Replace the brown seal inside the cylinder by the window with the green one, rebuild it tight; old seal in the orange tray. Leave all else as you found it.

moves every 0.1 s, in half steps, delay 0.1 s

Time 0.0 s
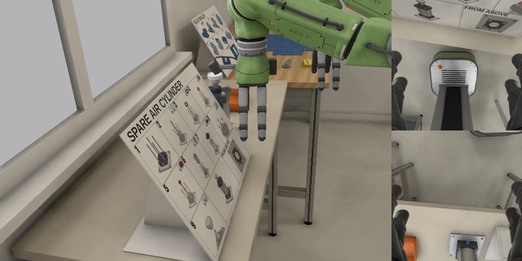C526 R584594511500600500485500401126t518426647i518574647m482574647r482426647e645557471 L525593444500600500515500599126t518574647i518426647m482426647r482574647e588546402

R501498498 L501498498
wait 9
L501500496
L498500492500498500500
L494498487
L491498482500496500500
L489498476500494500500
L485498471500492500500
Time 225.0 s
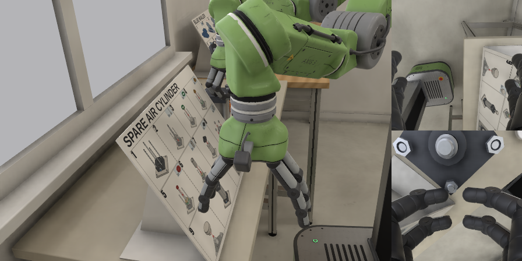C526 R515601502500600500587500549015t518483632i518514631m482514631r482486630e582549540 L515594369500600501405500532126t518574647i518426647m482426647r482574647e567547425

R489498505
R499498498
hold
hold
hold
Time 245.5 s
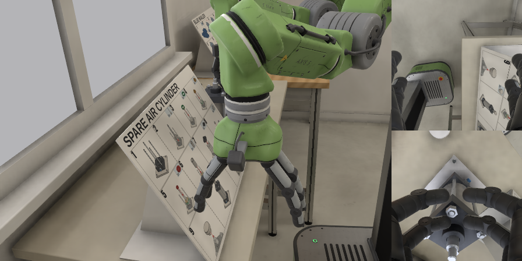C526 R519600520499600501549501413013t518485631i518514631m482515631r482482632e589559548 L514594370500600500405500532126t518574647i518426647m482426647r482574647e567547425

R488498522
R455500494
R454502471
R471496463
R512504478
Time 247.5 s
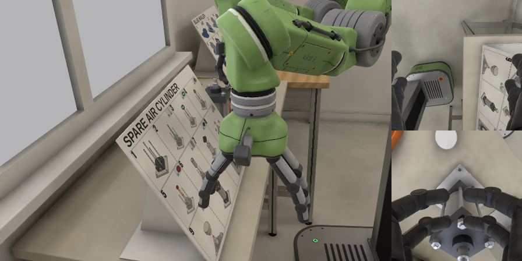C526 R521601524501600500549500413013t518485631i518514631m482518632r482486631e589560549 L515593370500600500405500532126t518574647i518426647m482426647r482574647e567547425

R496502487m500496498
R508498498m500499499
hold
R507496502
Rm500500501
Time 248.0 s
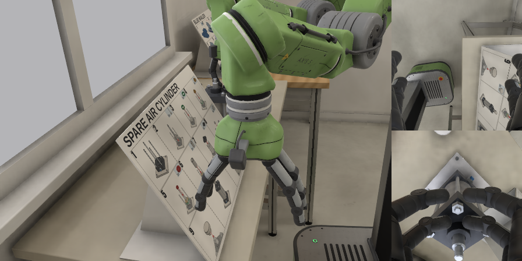C526 R516601520500600500548500413013t518485630i518514631m482514630r482486631e586559548 L514593370500600500405500532126t518574647i518426647m482426647r482574647e567547425

hold
hold
R498500499
R498502499
hold
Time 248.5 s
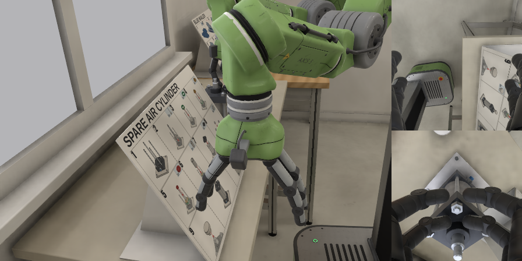C526 R516601520500600501548500413013t518485630i518514631m482514631r482486631e586559547 L514593370500600500405500532126t518574647i518426647m482426647r482574647e567547425

hold
hold
hold
R507498494
R514498492
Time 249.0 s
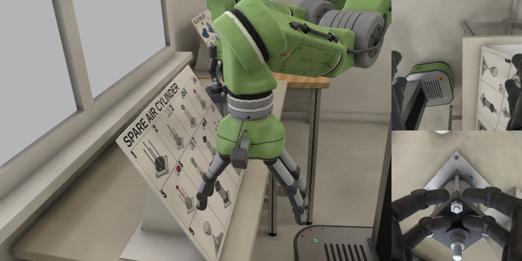C526 R516601519500600500548500412013t518485630i518514631m482514631r482486631e585559547 L515593370500600500405500532126t518574647i518426647m482426647r482574647e567547425

R535498505
R548500524
R533502536
R507502533
R471498508
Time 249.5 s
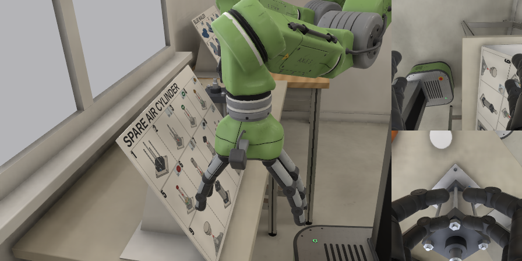C526 R522601523500600500548500413013t518485630i518514631m482514631r482485631e592560550 L514593370500600500405500532126t518574647i518426647m482426647r482574647e567547425

R453500482
R466498468
R498500471m500496498
R534500496m500499499
R554498522
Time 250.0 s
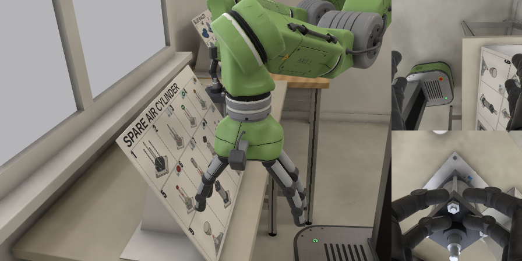C526 R517602518500600501548500413013t518485630i518514631m482514631r482486631e585559547 L514594370500600500405500532126t518574647i518426647m482426647r482574647e567547425

R540498537
R511500532
R469498507
R446500480
R462500467
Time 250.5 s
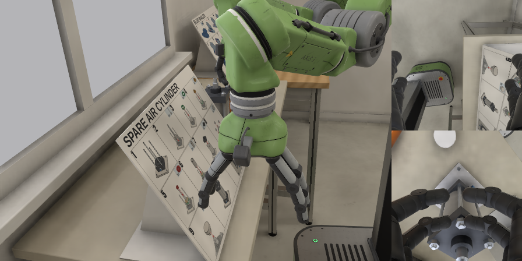C526 R520601523500600500549500413013t518485630i518514631m482517632r482486631e590560550 L515593370500600500405500532126t518574647i518426647m482426647r482574647e567547425

R497502474
R537500500
R559496525
R540496537
R511500530
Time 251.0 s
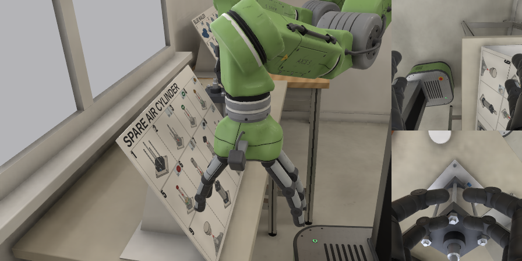C526 R522601521500600500548500412013t518485630i518514631m482514631r482483632e590560549 L514593370500600500405500532126t518574647i518426647m482426647r482574647e567547425

R468500505
R446500478
R462500467
R497500474m500497499
R537500500
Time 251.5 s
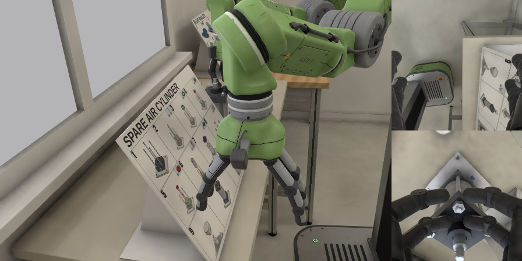C526 R516602519501600501549500413013t518485630i518514631m482515631r482486631e585559547 L514594370500600500405500532126t518574647i518426647m482426647r482574647e567547425

R559496525
R541496536
R513502532
R468500505
R446500480
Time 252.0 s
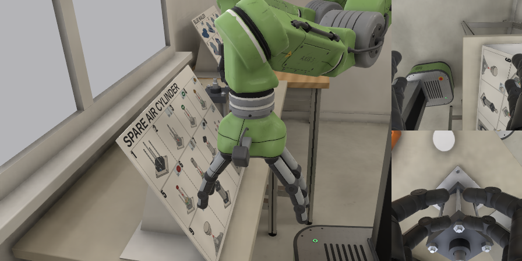C526 R522601524500600500548500412013t518485630i518514631m482514631r482485631e592561550 L515593370500600500405500532126t518574647i518426647m482426647r482574647e567547425

R454496471
R458494470m500501503
R504514505500502494500i500501500r500499500 B500500500
R524516518500500494500
R526506518
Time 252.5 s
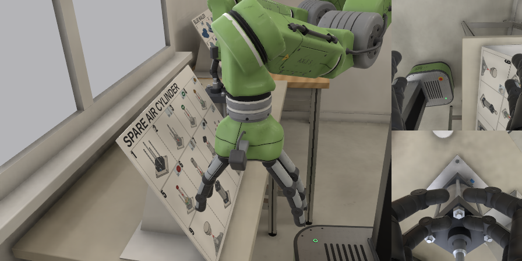C526 R518602521501600500549499413013t518485630i518515631m482515630r482486630e587560548 L513594370501600501405500532126t518574647i518426647m482426647r482574647e567547425

hold
hold
R503500497500500500500i500499500m500499500
R492494486r500501500
R490482486501498502500
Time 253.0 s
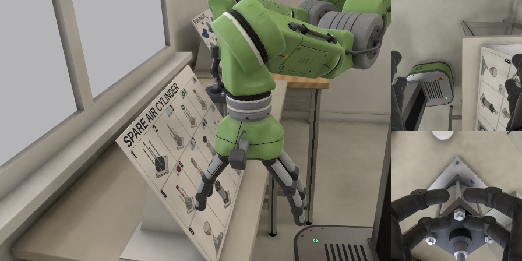C526 R518602521501600500548499412014t518485630i518515631m482515631r482485630e588560549 L514593370500600500405500532126t518574647i518426647m482426647r482574647e567547425

R498478494
R524484512
R545496525
R540508524
R520518513
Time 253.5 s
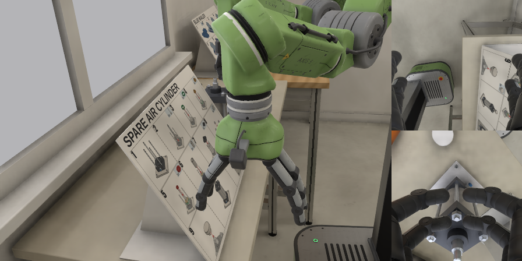C526 R522599523500600500549500413013t518485630i518514631m482514631r482486630e590559549 L514593370500600500405500532126t518574647i518426647m482426647r482574647e567547425

R503514510
R490506509
R467500495
R452500478
R461496474m500498499
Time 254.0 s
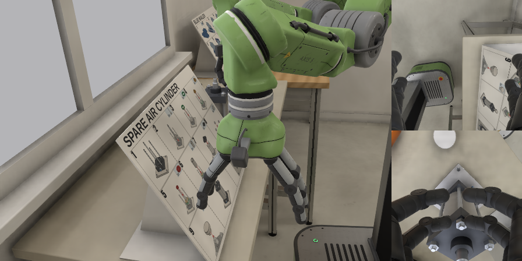C526 R520601523501600500549500413013t518485630i518514631m482517632r482486630e590560550 L515593371500600500405500532126t518574647i518426647m482426647r482574647e567547425

R487502483
R504498493
hold
hold
hold
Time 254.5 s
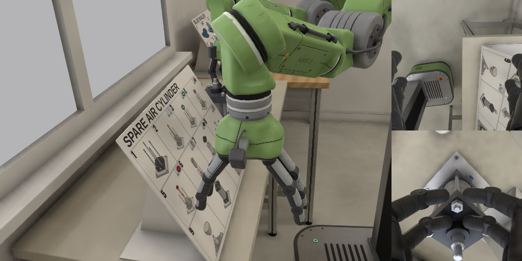C526 R516601520500600500549500413013t518485630i518514631m482515631r482486630e585559547 L514593370500600500405500532126t518574647i518426647m482426647r482574647e567547425

hold
R500500500
R501500498
R506500492
R523498500
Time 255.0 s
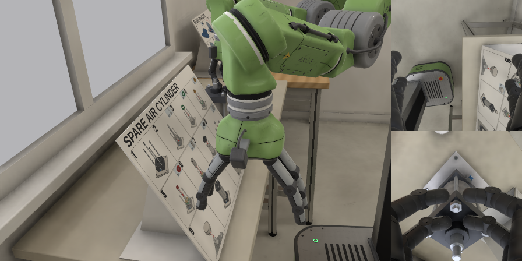C526 R516601519500600500549500413013t518485630i518514631m482515631r482486630e585559547 L514593370500600500405500532126t518574647i518426647m482426647r482574647e567547425

R549498517
R547500532
R527504536
R489502520
R454500492
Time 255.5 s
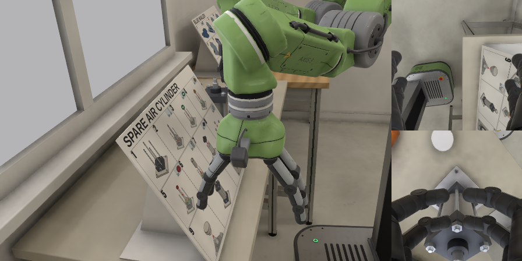C526 R523601524500600500549500413013t518485630i518514631m482515631r482485631e592561550 L515593371500600500405500532126t518574647i518426647m482426647r482574647e567547425

R451500475
R472498477
R499500488
hold
hold
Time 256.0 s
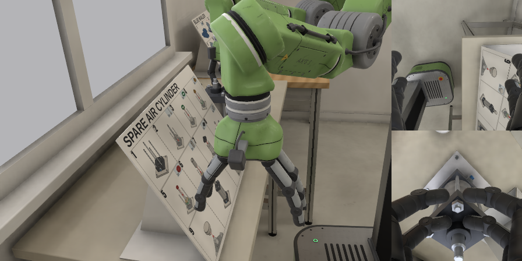C526 R516602519501600500549500413013t518485630i518514631m482515630r482486631e585559547 L514594370500600500405500532126t518574647i518426647m482426647r482574647e567547425

hold
hold
hold
R499476498
R502452499
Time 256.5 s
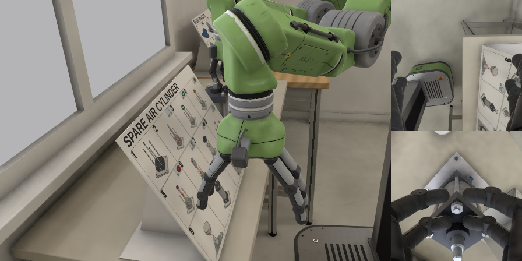C526 R516601520501600500549500413013t518485630i518514631m482515630r482486631e585559547 L515593370500600500405500532126t518574647i518426647m482426647r482574647e567547425

R508442506
R517454514t500497500i500503500m500503500r500497500
R524488524t500492500i500509500m500509500r500491500e522482512 Le498502499
R532528530t500487501i500514500m500514500r500486500e535504519
R537552533t500489501i500512500e543524521
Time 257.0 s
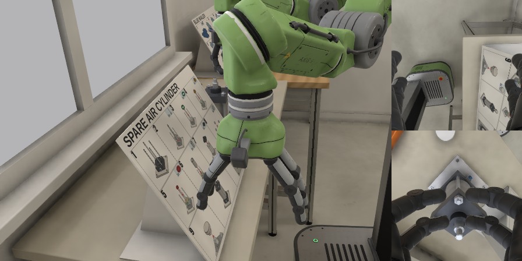C526 R519593522500600500549500413024t518480631i518519631m482520631r482481631e587554548 L515593370500600500405500532126t518574647i518426647m482426647r482574647e567547425

R537558533r500493500e543532521
R535558534 Le500494500
R537558535
R537556535t500500499
R537560535
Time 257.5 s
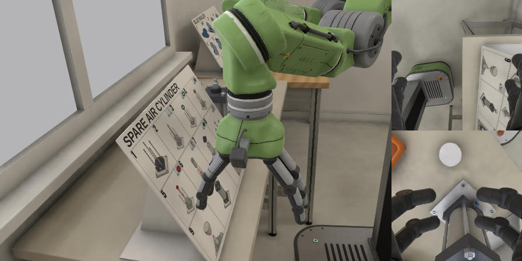C526 R528608531500600500549500413042t518471631i518529631m482529631r482471631e598561554 L515593371500600500405500532126t518574647i518426647m482426647r482574647e567547425

R536560531
R533564528
R524562520
R514556513
R506534507
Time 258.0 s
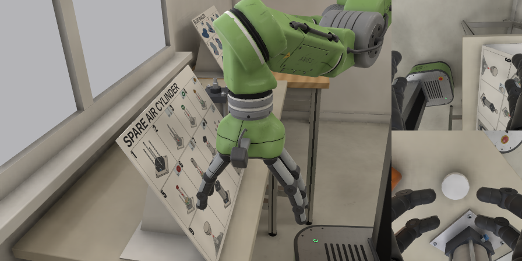C526 R535623537501600500549500413042t518471630i518529631m482529631r482471631e609566558 L515593370500600500405500532126t518574647i518426647m482426647r482574647e567547425

hold
hold
R502498501
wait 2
R503498503
hold
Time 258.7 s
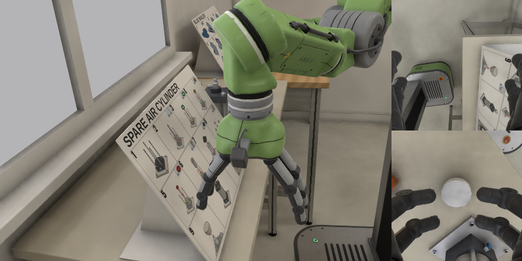C526 R536627538500600500549500413042t518471630i518529631m482529631r482471631e610567558 L515593370500600500405500532126t518574647i518426647m482426647r482574647e567547425

hold
hold
R502518501
R502540501
R502550501
R502546501
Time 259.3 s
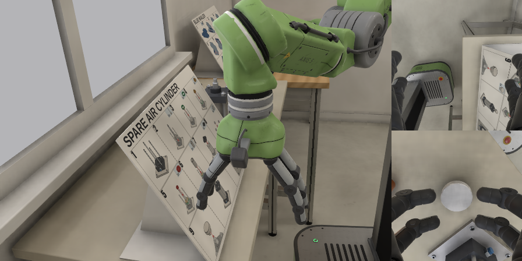C526 R536630538501600500549500413042t518471630i518529631m482529631r482471631e610568558 L515593370500600500405500532126t518574647i518426647m482426647r482574647e567547425

R502528501
hold
R502500501
Rt500503500i500497500m500497500r500503500
Rt500509500i500491500m500492500r500509500
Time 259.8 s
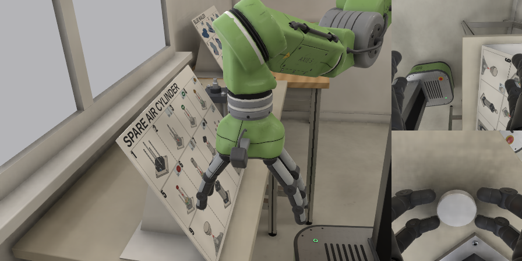C526 R536637538500600500549500413042t518471630i518529631m482529631r482471631e610569558 L515593370500600500405500532126t518574647i518426647m482426647r482574647e567547425

Rt500502500i500497499m500498499r500503499
Rt500506498i500490496m500490496r500510496
Rt500501500i500496500m500496500r500504500
Ri500499501r500501501
Rt500501499i500495498m500495499r500506498
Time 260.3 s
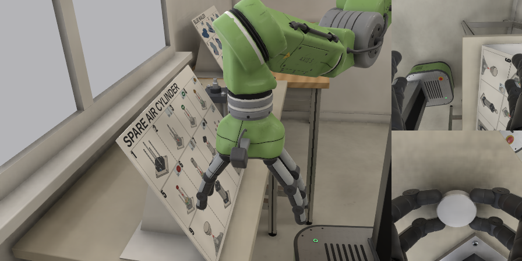C526 R536637538500600500549500413027t518478630i518521629m482521629r482479629e610569558 L515593370500600500405500532126t518574647i518426647m482426647r482574647e567547425

Rt500508495i500484491m500485492r500516491
Rt500514492i500476486m500477486r500524485
Rr500524486
Ri500480489m500480489r500522488
Rt501512494i500481490m500482490r500521489
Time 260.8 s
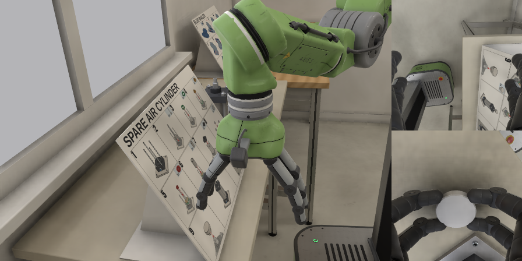C526 R536637538500600500549500413024t518479629i518519628m482518628r482480628e610569558 L515593370500600500405500532126t518574647i518426647m482426647r482574647e567547425

Rt501511495m500482491r500520490
Ri500482491m500483491
Rt499510495r500519490
R502494501t499509496i500484492m500485493r500518491
R502474501
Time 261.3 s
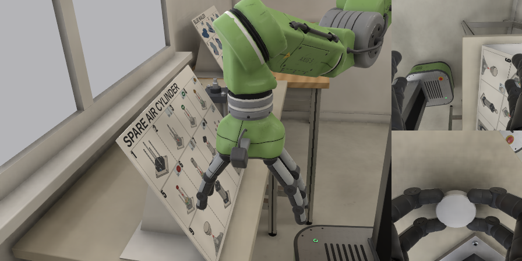C526 R536637538500600500549500413023t519479629i518519628m482518628r482480629e610569558 L515593370500600500405500532126t518574647i518426647m482426647r482574647e567547425

R501450502t500509496i500485493m500486493r500517492
R500420500t500508496r500516492
R498400499i500486493m500487494
R491390492r500515493
R483392486t500507496i500487494m500488494
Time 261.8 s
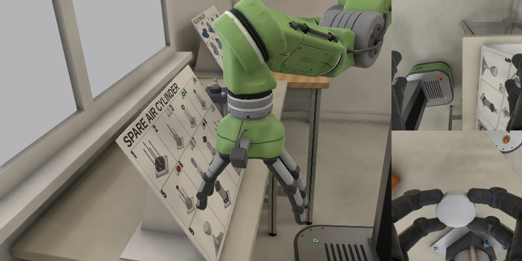C526 R536622538500600500549500413024t518479629i518519629m482518628r482480629e610566558 L515593370500600500405500532126t518574647i518426647m482426647r482574647e567547425

R473400479
R468414474
R470434475
R472452477
R462452469e453460480 Le500502500
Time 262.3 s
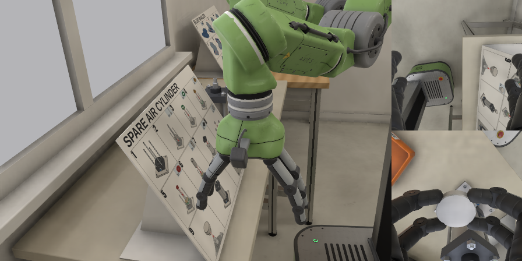C526 R529599532500600500549500413024t518479629i518519629m482519629r482480629e600558554 L515593370500600500405500532126t518574647i518426647m482426647r482574647e567547425

R446444457
R432450445
R427466440
R434480444
R450490458
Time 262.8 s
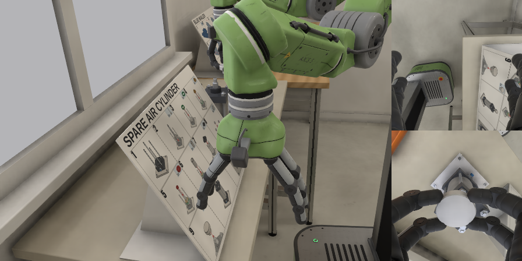C526 R514588520501600501549500413024t518479629i518519629m482519629r482480629e583548547 L515593370500600500405500532126t518574647i518426647m482426647r482574647e567547425

R475496478
hold
hold
R503498503499500502500
hold
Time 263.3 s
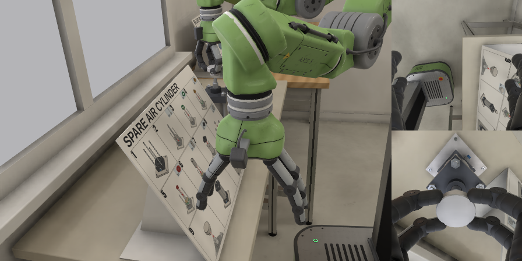C526 R507586514501600500549500413024t518479629i518519629m482519629r482480629e576546543 L515593370500600500405500532126t518574647i518426647m482426647r482574647e567547425

R500500500 Le496510495
R500506500
R502510499
R502506501
R503506503
